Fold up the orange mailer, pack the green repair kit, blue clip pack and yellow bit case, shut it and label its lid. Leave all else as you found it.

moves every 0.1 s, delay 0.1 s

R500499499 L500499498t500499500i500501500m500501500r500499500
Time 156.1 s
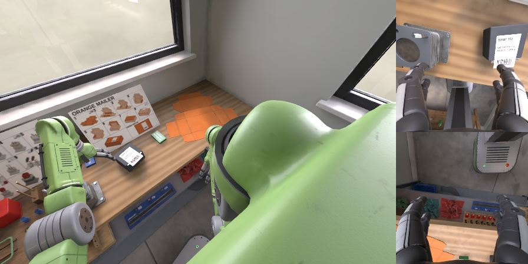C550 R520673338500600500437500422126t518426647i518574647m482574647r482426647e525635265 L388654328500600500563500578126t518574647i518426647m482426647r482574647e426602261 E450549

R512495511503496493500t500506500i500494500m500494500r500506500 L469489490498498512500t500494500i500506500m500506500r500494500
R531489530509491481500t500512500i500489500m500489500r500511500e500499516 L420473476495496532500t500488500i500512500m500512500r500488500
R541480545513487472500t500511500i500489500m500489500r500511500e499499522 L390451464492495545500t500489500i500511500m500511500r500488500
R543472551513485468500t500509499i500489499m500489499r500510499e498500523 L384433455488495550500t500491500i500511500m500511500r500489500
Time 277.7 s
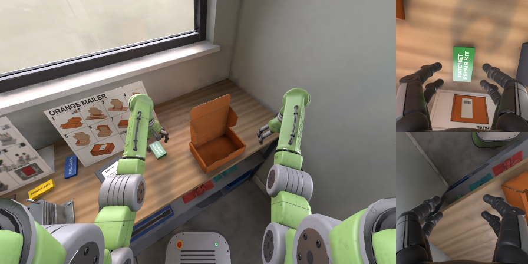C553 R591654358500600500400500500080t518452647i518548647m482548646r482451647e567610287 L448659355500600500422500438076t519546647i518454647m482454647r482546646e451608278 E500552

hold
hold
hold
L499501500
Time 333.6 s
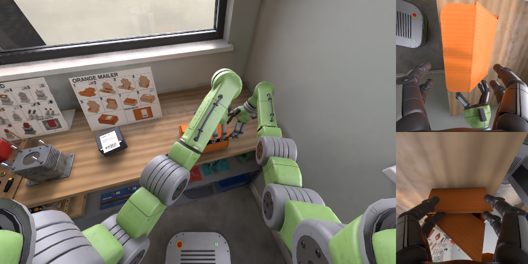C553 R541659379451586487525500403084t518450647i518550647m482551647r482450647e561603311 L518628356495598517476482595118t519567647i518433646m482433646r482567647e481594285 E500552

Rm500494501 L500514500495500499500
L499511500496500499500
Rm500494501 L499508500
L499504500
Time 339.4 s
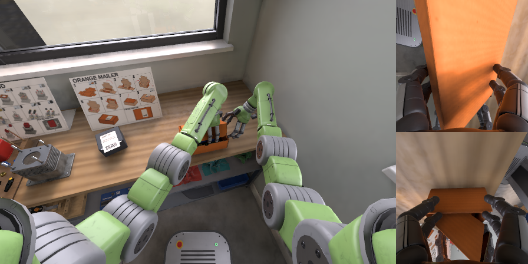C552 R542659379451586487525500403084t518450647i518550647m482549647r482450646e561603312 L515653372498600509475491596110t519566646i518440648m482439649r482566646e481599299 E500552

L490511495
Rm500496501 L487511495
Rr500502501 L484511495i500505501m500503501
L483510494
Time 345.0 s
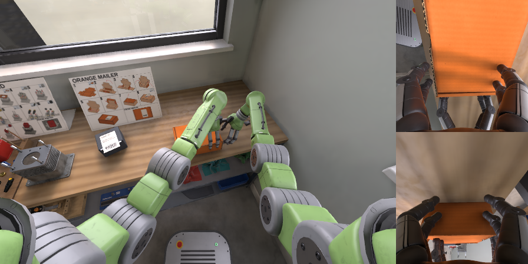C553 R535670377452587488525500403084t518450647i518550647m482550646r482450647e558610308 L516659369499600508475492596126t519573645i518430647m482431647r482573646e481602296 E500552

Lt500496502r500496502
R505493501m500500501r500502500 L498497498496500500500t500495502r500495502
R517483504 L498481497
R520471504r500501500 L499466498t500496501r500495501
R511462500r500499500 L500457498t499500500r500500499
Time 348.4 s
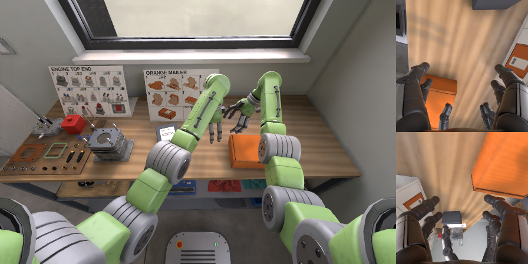C553 R542647378451586488525500403084t518450647i518550647m482550647r482451647e560599310 L516643367498600505475495597124t518570646i518430647m482430647r482570647e480595296 E500552

hold
hold
hold
hold
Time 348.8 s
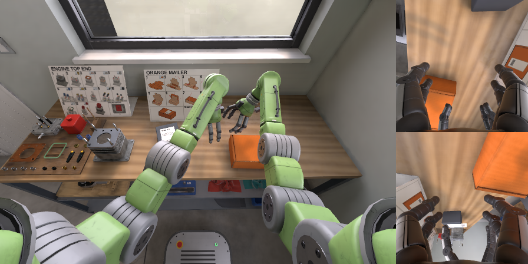C553 R543647378452587488525500403084t518450647i518550647m482550647r482451647e562599309 L516643367499600505475495597124t518570646i518430647m482430647r482570647e482595296 E500552

hold
L498479486499484491500t500494501i500505500m500504500r500495500
L495459473497467482500t500488501i500510500m500510500r500490500
L493451467496461479500t500488500i500511500m500511500r500489500
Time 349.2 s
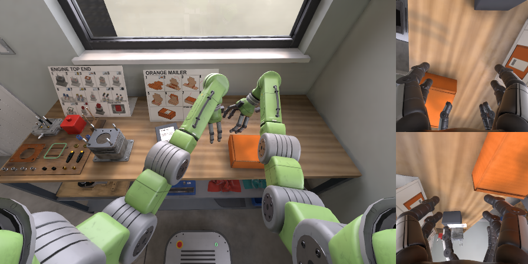C553 R542647378451586488525500403084t518450647i518550647m482550647r482451647e561599309 L516640365503600505466497594121t518569647i518431647m482432647r482568647e479594294 E500552

L493452467496461478500i500511500m500510500r500489500e475494469
L494455470496460478500t500495500i500511500m500510500r500489500
L493461474496461479500t500496500i500511500m500510500r500489500
L490468480496462478500t500495500i500511500m500510500r500489500
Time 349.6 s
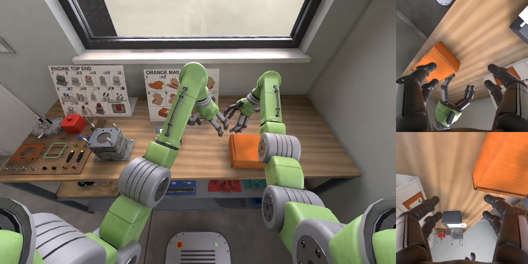C553 R543646378452587488525500403084t518450647i518550647m482550647r482451647e562599310 L515620353531594512422518560094t518556647i518446647m482445647r482554647e469591279 E500552

L487476484497462478500t500493500i500511500m500510500r500489500
L484483489499462478500t500492500i500512500m500511500r500488500
L481488493500462479500t500491500i500512500m500511500r500488500
L479494497501463479500t500492500i500512500m500512500r500488500
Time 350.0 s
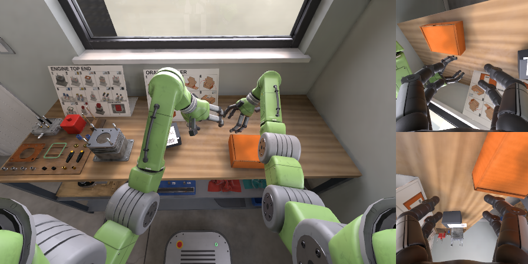C553 R542647378451587487525500403084t518450647i518550647m482550647r482451647e562599310 L511608346547582533412547510073t518548647i518459647m482457647r482540647e462604267 E500552

L478499501502463479500t500492500i500512500m500512500r500488500
L477505505503463480500t500490500i500512500m500513500r500487500
L476509506503464481500t500488500i500511500m500513500r500493500
L476514504504466482500t500488500i500506500m500506500r500494500
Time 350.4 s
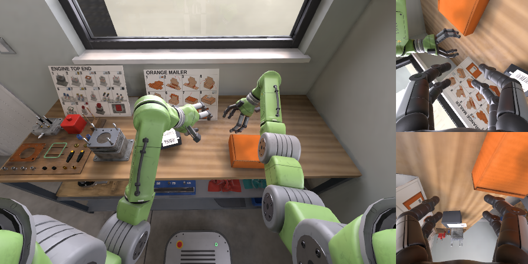C553 R543647379452587488525500403084t518450647i518550647m482550647r482451647e562599310 L500608349542564565442573465044t518535647i518475647m482474647r482524647e456617249 E500552

L476518502505467484500t500487500i500504500m500505500r500496500
L476523499506469487500t500496499i500507498m500508498r500492498
L476528495506471489500t500486495i500522491m500524491r500477491
L477534492507473492500t500498499i500501499m500502499r500499499
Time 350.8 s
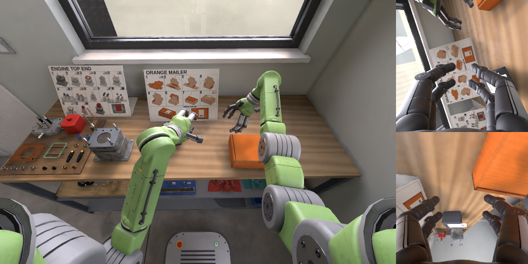C553 R543647379452587488525500403084t518450647i518550647m482550647r482451647e562599310 L489616350519551584480586452023t518523646i518484646m482483646r482516646e450625235 E500552

L477540489507475495500t500490498i500509497m500509497r500491497
L477546486508478498500t500503502i500488504m500488504r500511504
L477549483508479500500i500491503r500509503
L477552482507480500500t500504502
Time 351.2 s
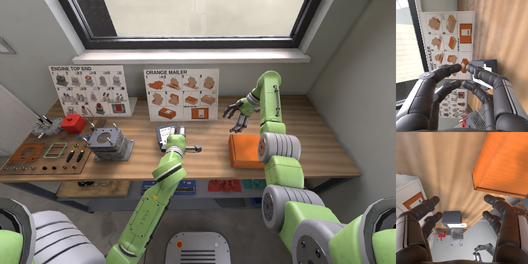C553 R543647379452587488525500403084t518450647i518550647m482550647r482451647e562599310 L479633345492542591502591459013t518516645i518488645m482488645r482512645e442630226 E500552

L479548483507481500500
L486530489505488501500
hold
L499501499500499500500
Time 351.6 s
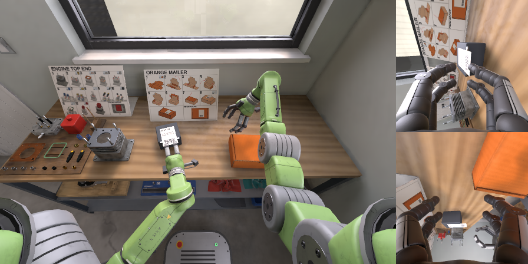C553 R543647379452587488525500403084t518450647i518550647m482550647r482451647e562599310 L471649340472534590510594468021t518519647i518481646m482481647r482519646e439633224 E500552

hold
L499502501501500500500
L496516511506500502500
L492530521511500503500
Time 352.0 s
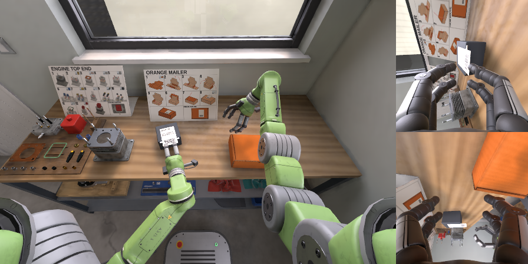C553 R543647379452587488525500403084t518450647i518550647m482550647r482451647e562599310 L471649340472533590510594468022t518519647i518481646m482481647r482519646e439633225 E500552

L491527527510500503500
L492516528t500497500i500502500m500503500r500497500
L493506521502500500500t500495500i500505500m500505500r500495500
L495501512t500495500m500505500
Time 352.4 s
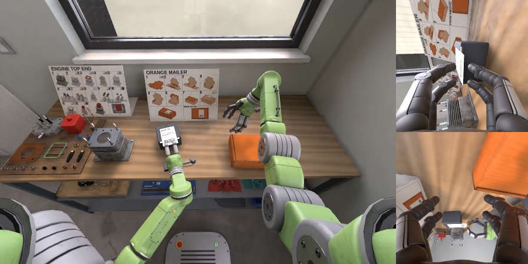C553 R543647379452587488525500403084t518450647i518550647m482550647r482451647e562599310 L467659352470521593506598480019t518517647i518482646m482482647r482518647e445638229 E500552

Lt500495500i500505500m500505500r500495500
L499499500t500495500i500505500m500505500r500495500
Lt500495500i500505500m500505500r500495500
Lt500495500i500505500m500506500r500495500
